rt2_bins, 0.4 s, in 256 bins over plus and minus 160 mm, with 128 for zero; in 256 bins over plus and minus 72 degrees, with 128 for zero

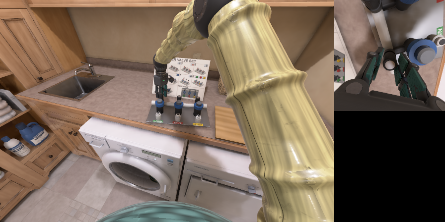R 840 114 100, -1 1 -100, -83 55 1, 36. Base. Camera 135 8 557, 76 7 -65, 10 -100 0

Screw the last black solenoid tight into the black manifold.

0 128 128 129 128 127 206 173 128 128 128
